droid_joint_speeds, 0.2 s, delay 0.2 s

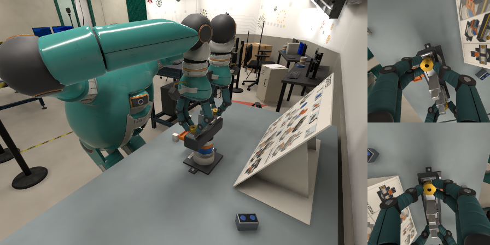R joints 130 74 -82 103 -67 95 72, 484 -200 171, -1 0 -100, -97 24 1, 16, tips 0 -18 145, 12 15 146, -12 16 146. L joints 134 28 -77 68 -72 97 39, 509 -73 171, 0 0 -100, 84 -54 0, 16, tips 0 16 145, 12 -19 147, -12 -16 146. Torso joints 391. Base. Camera 652 -602 433, -38 78 -50, 90 43 -2

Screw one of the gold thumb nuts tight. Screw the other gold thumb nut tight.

[-0.10, -0.01, 0.14, -0.01, -0.04, 0.06, -0.73, 0.83, 0.000, -0.022, 0.003, 0.000, 0.016, 0.003, 0.000, 0.012, 0.003, 0.07, 0.01, -0.11, -0.02, 0.10, -0.06, 0.72, 0.83, 0.000, 0.021, 0.003, 0.000, -0.019, 0.004, 0.000, -0.017, 0.005, -0.002, 0.000, 0.000, 0.00]
